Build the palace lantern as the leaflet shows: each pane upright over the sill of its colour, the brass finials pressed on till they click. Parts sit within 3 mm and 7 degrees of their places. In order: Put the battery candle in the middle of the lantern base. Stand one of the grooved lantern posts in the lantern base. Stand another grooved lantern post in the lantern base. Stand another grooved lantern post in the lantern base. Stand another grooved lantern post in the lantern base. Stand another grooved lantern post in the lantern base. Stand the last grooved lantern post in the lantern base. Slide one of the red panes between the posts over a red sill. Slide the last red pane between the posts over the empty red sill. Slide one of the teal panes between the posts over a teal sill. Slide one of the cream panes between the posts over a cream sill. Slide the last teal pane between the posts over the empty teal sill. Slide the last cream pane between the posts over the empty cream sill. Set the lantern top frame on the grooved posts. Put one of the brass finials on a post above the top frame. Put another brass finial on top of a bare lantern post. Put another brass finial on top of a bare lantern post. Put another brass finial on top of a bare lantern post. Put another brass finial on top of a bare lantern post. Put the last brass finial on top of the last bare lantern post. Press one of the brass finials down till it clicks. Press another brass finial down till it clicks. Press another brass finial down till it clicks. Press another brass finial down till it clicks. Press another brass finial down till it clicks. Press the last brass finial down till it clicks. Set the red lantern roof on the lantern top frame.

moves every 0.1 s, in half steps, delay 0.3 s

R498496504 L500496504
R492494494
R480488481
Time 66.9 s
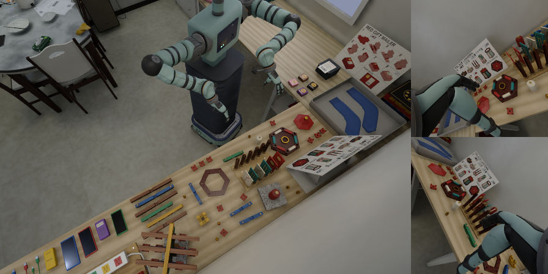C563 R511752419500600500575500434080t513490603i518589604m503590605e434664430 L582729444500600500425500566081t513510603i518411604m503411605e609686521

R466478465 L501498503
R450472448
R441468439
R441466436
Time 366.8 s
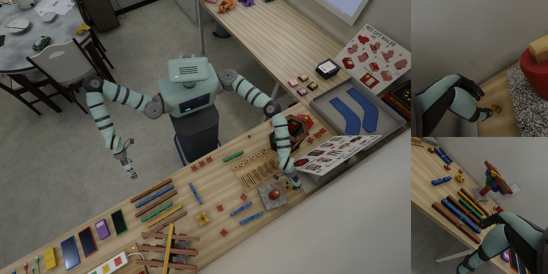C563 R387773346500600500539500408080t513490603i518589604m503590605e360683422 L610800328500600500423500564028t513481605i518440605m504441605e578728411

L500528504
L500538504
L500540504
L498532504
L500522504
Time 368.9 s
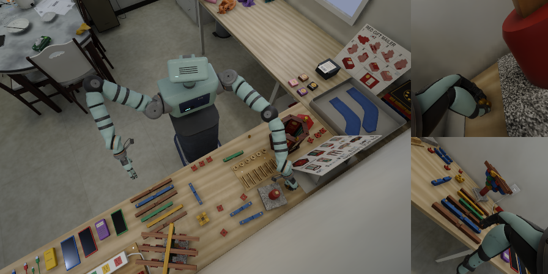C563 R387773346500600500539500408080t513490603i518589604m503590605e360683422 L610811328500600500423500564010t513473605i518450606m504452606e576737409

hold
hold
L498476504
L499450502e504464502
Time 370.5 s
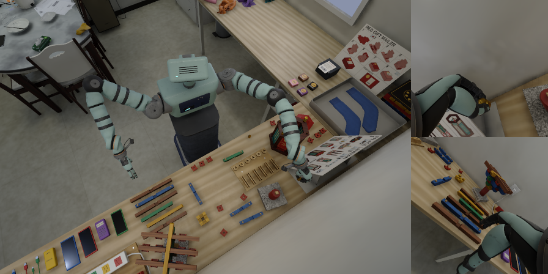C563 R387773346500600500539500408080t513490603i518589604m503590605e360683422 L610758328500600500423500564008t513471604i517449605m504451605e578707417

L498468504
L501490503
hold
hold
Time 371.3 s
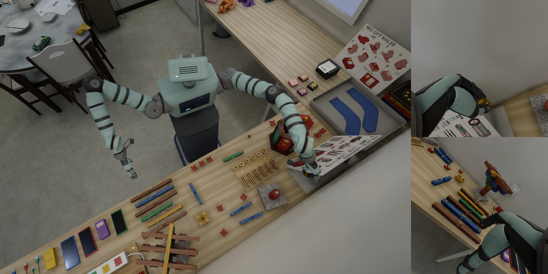C563 R387773346500600500539500408080t513490603i518589604m503590605e360683422 L610742328500600500423500564008t513471604i517449605m504451605e575703416

L515500514 B490547525
B489551528
B489549527
B491542523
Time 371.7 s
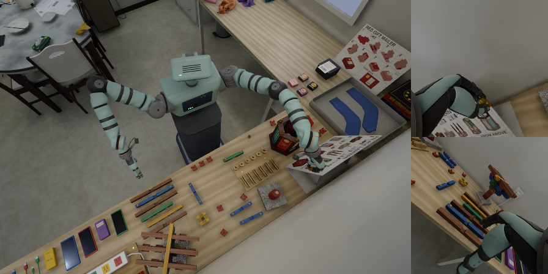C563 R397774348500600501542500409080t513490603i518589604m503590605e370682424 L620742337501600501421500561008t513471604i517449605m504451605e585703426

B494530517
B497515509
hold
hold
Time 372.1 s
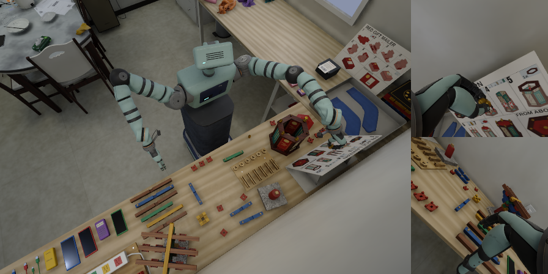C563 R429772359499600500550500413080t513490603i518589604m503590605e393683429 L653743368499600500416500554008t513471604i517449605m504451605e607703451

hold
hold
hold
hold
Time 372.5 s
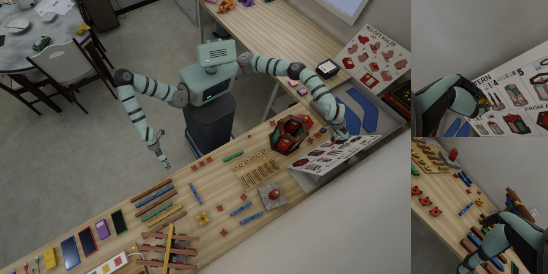C563 R430773358500600500550500414080t513490603i518589604m503590605e394683429 L654742369500600501415500553008t513471604i517449605m504451605e608703452

hold
hold
hold
L486494522500504500500
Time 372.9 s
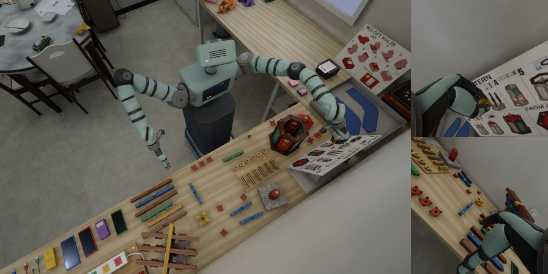C563 R431773359500600500550500414080t513490603i518589604m503590605e394683430 L654742370500600500415500553008t513471604i517449605m504451605e608703452

L472494546498510499500
L458492569498514499500
L447492583500518500500
L439498588499520502500
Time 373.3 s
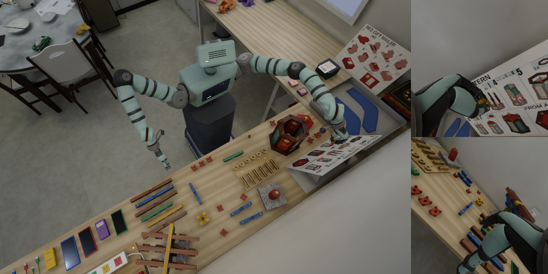C563 R430773358500600500550500414080t513490603i518589604m503590605e394683430 L652742372500600500417500555008t513471604i517449605m504451605e611700460

L440504586499520502500
L441508584500520500500e514496592
L441514584502520501500e508502590
L443522585502520501500e508514585
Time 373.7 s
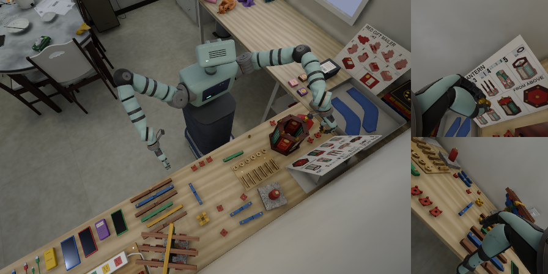C563 R430773359500600500550500414080t513490603i518589604m503590605e394683430 L642742387501600499424502565008t513471604i517449605m504451605e617696478

L445528582499518502500
L446534580499518502500
L448540575502520501500
L458536560502516501500
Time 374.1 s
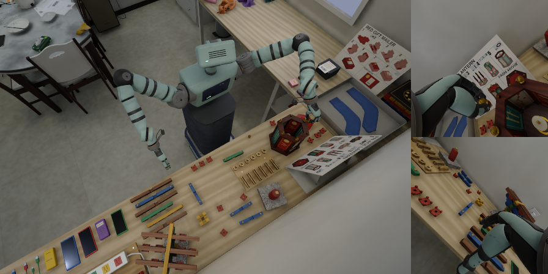C563 R430773359500600500550500414080t513490603i518589604m503590605e394683430 L629746405502600498434503575008t513471604i517449605m504451605e619697499

L469528543500512500500
L483514525
hold
hold
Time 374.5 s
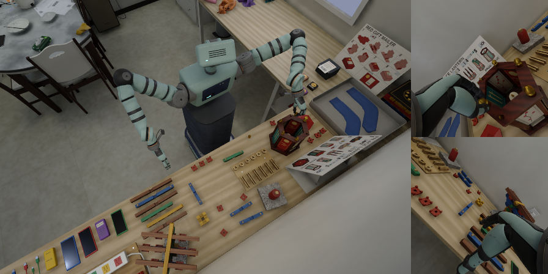C563 R430773359500600500550500414080t513490603i518589604m503590605e394683429 L618754421502600497445504583008t513471604i517449605m504451605e619703514

hold
hold
hold
hold
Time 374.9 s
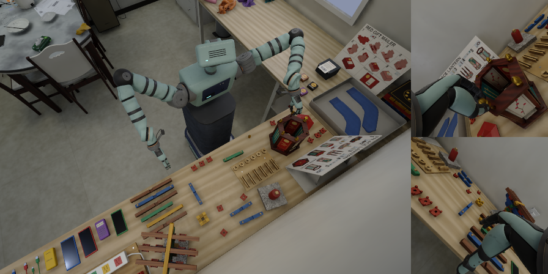C563 R430773359500600500550500414080t513490603i518589604m503590605e394683429 L616756424502600497447504585008t513471604i517449605m504451605e619705518

L498506504499500502500t501492498i500506498
L500516504
L501518503
L501514503m500503499
L498506504
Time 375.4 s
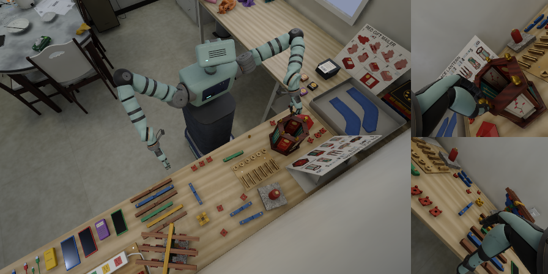C563 R430773359500600500550500414080t513490603i518589604m503590605e394683429 L616758424501600497447503585008t513471604i518450605m504451605e619705518

L498500504
hold
hold
hold
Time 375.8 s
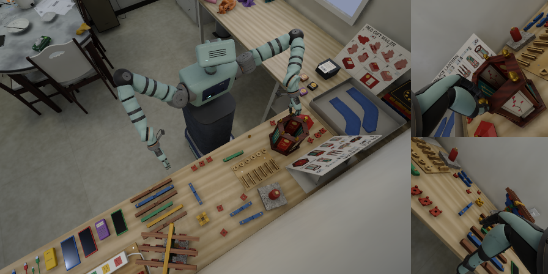C563 R431773359500600500550500414080t513490603i518589604m503590605e394683429 L616761424501600497447503585008t513471604i518450605m503451605e619706518

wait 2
L499504502
L499510502t501494498i500504498m500502499
Lt500498500i500501500m500501500
Lt500501500i500499500m500499500
L499498502t500501500i500499500m500498500
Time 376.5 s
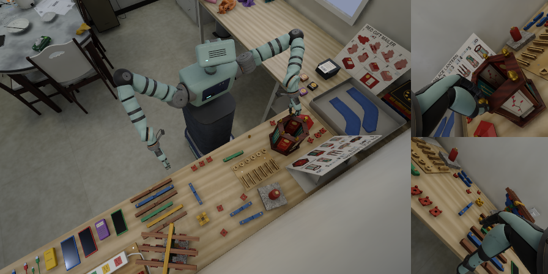C563 R430773359500600500550500414080t513490603i518589604m503590605e394683429 L616762424501600497447504585008t513471604i518450605m503451605e619706517

Lt500502500i500498500m500498500
Lt500503500i500497500m500497500
Lt500506500i500494500m500494500
Li500496500
hold
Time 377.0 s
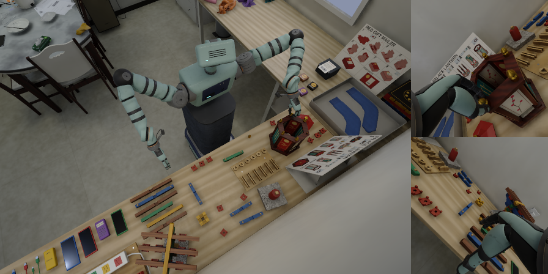C563 R430773359500600500550500414080t513490603i518589604m503590605e394683429 L616762424501600497447503585012t513473605i518448605m503449605e619706517

hold
hold
hold
L497472501500502500500t500503500i500497500m500497500
L493448501500506500500
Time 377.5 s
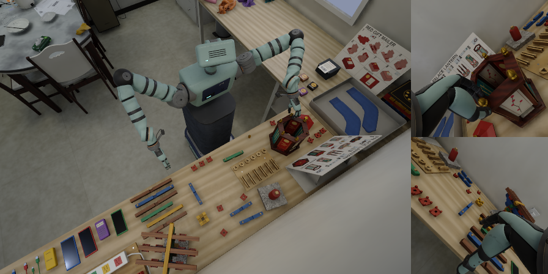C563 R430773359500600500550500414080t513490603i518589604m503590605e394683429 L616762424501600497447503585022t512478605i518443605m503444605e619706517

L485450499500518500500
L474460498500532500500
L462470494500536500500
L452480493502538501500
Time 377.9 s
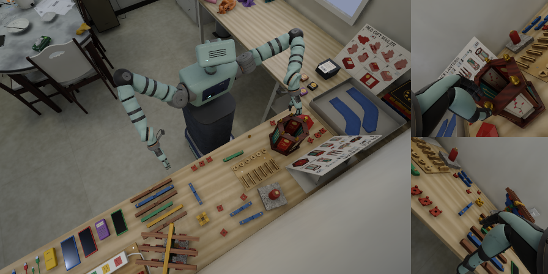C563 R431773359500600500550500414080t513490603i518589604m503590605e394683429 L615756424501600497451503587027t512480605i518441605m503441605e619705518

L444484491502538501500
L440488490502538501500
L437490491502538501500
L437494492500536500500
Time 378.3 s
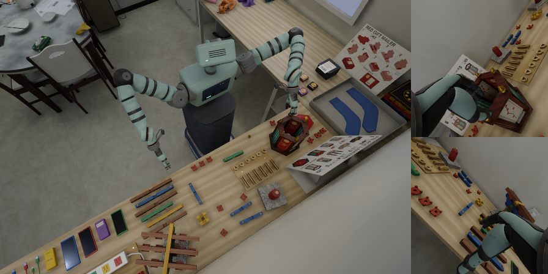C563 R430773359500600500550500414080t513490603i518589604m503590605e394683429 L606750422500600497477503597028t512481605i518440605m503441605e619704518

L439508491500536500500e501484471
L442526491502538501500
L446550492502538501500
L447572493502536501500
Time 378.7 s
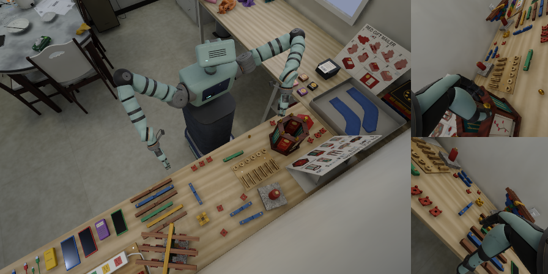C563 R430773359500600500550500414080t513490603i518589604m503590605e394683429 L592749420500600498506502600028t512481605i518440605m503441605e619702514

L450584492500532500500
L448590492500528500500
L447592493500522500500e507520420
L449594494500516500500
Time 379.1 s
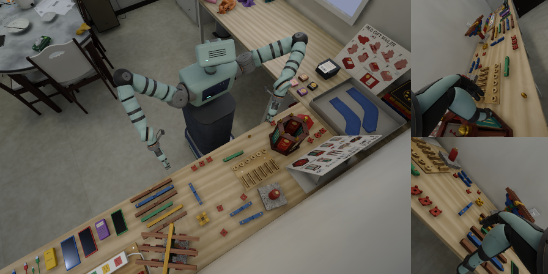C563 R430773359500600500550500414080t513490603i518589604m503590605e394683429 L580763417500600500533500594028t512481605i518440605m503441605e621701504

L449594494500510500500
L451590495499506502500
L460572495
L471552496
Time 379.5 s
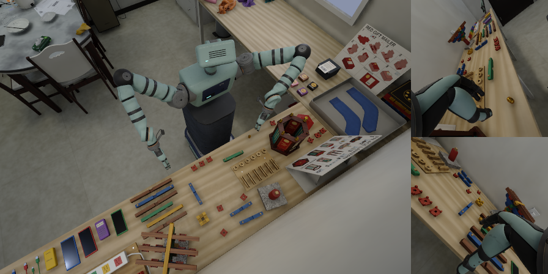C563 R430773359500600500550500414080t513490603i518589604m503590605e394683430 L569784415501600501548499588028t512481605i518440605m503441605e623706488

L485528499
hold
hold
hold
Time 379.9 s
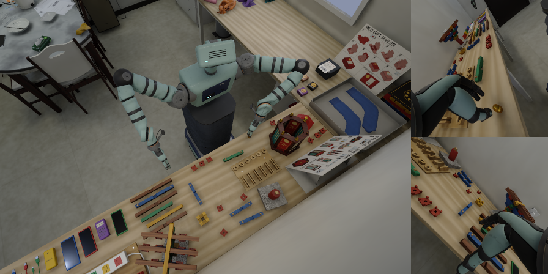C563 R430773359500600500550500414080t513490603i518589604m503590605e394683430 L561799414500600501549500587028t512481605i518440605m503441605e624720475

L499498502500502500500
hold
hold
hold
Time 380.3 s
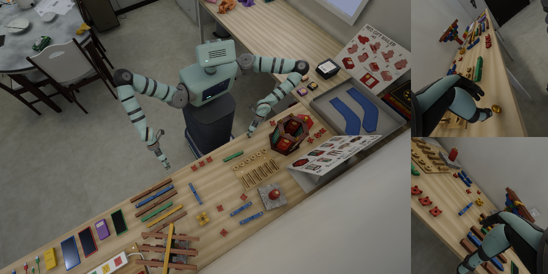C563 R430773359500600500550500414080t513490603i518589604m503590605e394683430 L560800414500600500550500587028t512481605i518440605m503441605e624721474

L501496503
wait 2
L501512503
L503528504
L503538504
L501542503
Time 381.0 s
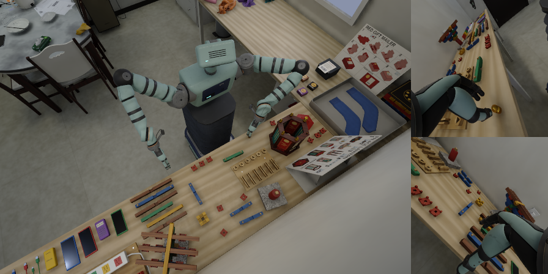C563 R430773359500600500550500414080t513490603i518589604m503590605e394683430 L560800414500600500550500587028t512481605i518440605m503441605e624721474

L499534502
L499522502
L498510504
hold
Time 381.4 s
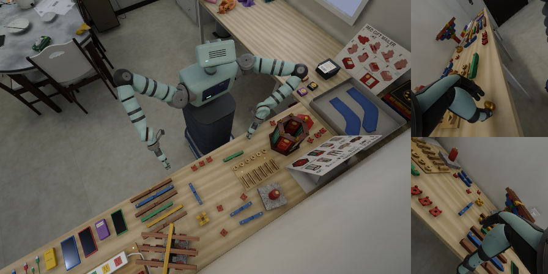C563 R430773359500600500550500414080t513490603i518589604m503590605e394683430 L561808414500600500550500586028t512481605i518440605m503441605e624728473

L501498503
Lt500496500i500503500m500503500
Lt500494500i500505500m500505500
Lt500494500m500505500
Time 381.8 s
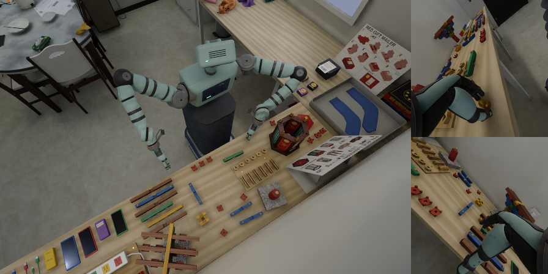C563 R430773359500600500550500414080t513490603i518589604m503590605e394683430 L561811414500600500550500586028t512481605i518440605m503441605e624731473

Lt500495500i500505500m500505500
Lt500495500i500505500m500505500
Lt500495500i500505500m500505500
Lt500495500i500505500m500506500
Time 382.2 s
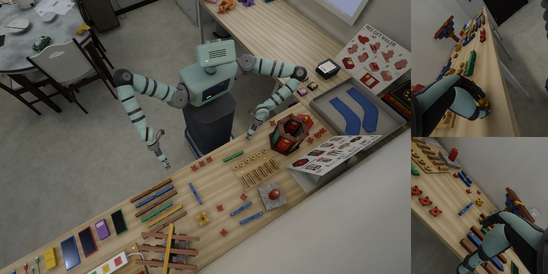C563 R430773359500600500550500414080t513490603i518589604m503590605e394683430 L561811414500600500550500587018t513475605i518445605m503445605e624731473

Lt500500499i500506500m500504500
Lt500496498i499502499m500501499
Lt501493497i499502498
Lt501492498
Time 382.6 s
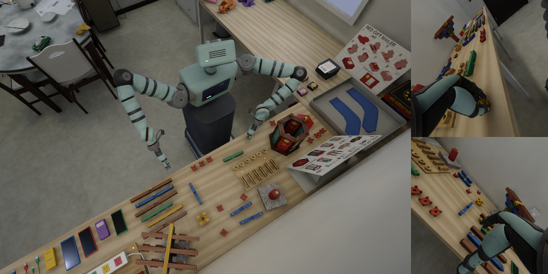C563 R430773359500600500550500414080t513490603i518589604m503590605e394683430 L561811414500600500550500587010t513472605i518450606m503450606e624731473

Li500503499m500502499
Lt500496499
hold
hold
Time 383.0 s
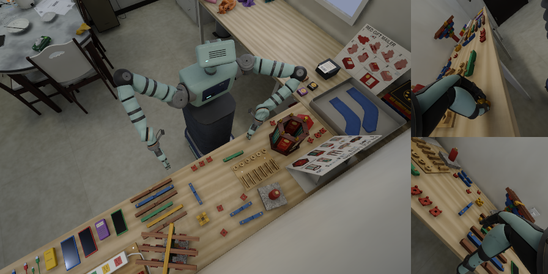C563 R430773359500600500550500414080t513490603i518589604m503590605e394683430 L561811414500600500550500587008t513470604i518449605m503450605e624731473

L504472500500498500500m501503499
L510446498500494500500
L520424497500492500500
L532410494497490501500e497416532
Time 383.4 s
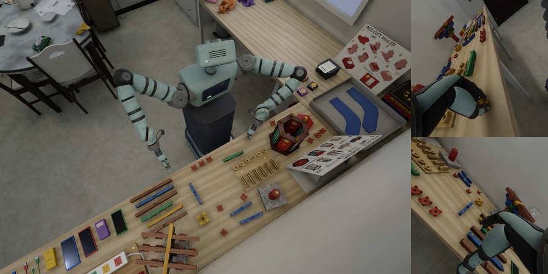C563 R430773359500600500550500414080t513490603i518589604m503590605e394683430 L561811414500600501550500587008t513471604i518450605m503450605e624731473

L540404491497488501500e491418540
L543404491500488500500t500495499
L544404489500488500500t500494499
L544406489500488500500
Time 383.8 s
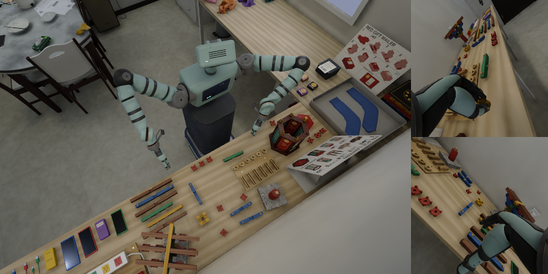C563 R430773359500600500550500414080t513490603i518589604m503590605e394683430 L567794413500600499544501590008t513471604i518450605m504450605e624717478

L544406489500488500500
L544406489500488500500i500504499
L546406490500488500500
L550410490500488500500
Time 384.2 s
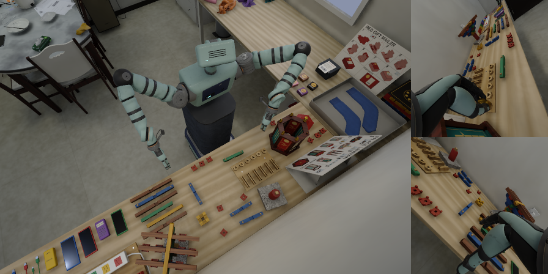C563 R430773359500600500550500414080t513490603i518589604m503590605e394683429 L577772410500600499535501594008t513471604i518450605m504450605e622703489

L561426486500488500500
L575446480498488499500
L588472477498488499500
L596494475497488501500
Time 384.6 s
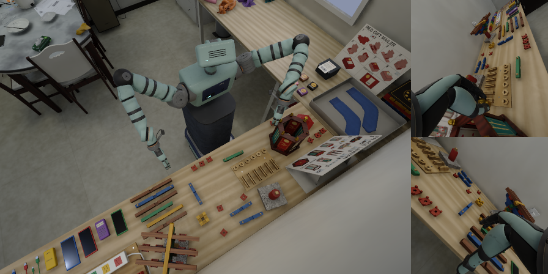C563 R430773359500600500550500414080t513490603i518589604m503590605e394683429 L588753407500600499526502596008t513471605i518450605m504450605e620698497

L599510474498488499500
L598520476500488500500e505510478
L595526477498488499500
L591528477499488497500
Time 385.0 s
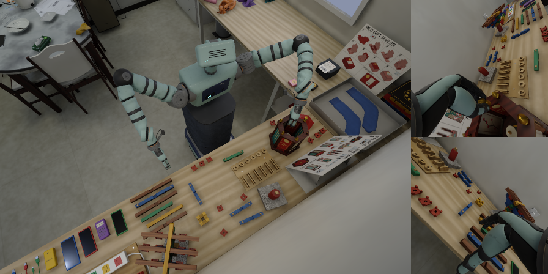C563 R430773359500600500550500414080t513490603i518589604m503590605e394683429 L611749400499600497517503599008t513471605i518450605m504450605e621701497

L574526482499488497500
L554518487498492499500
L528510494498496499500
hold
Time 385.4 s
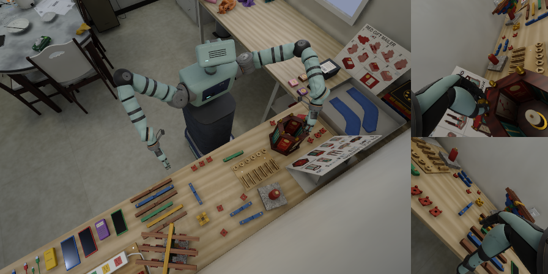C563 R430773359500600500550500414080t513490603i518589604m503590605e394683429 L629754395499600497509503600008t513471605i518450605m504450605e622703492

hold
hold
hold
hold
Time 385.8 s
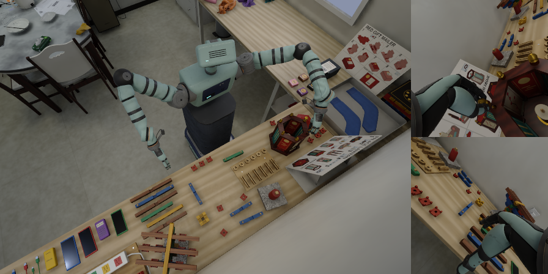C563 R431773359500600500550500414080t513490603i518589604m503590605e394683430 L634756394499600496506504600008t513471605i518450605m504450605e623705490

hold
L499508502501500498500t501492498i499505499m500504499
L496518503502500496500i499505498m500504498
L496518503
L499514502499500497500
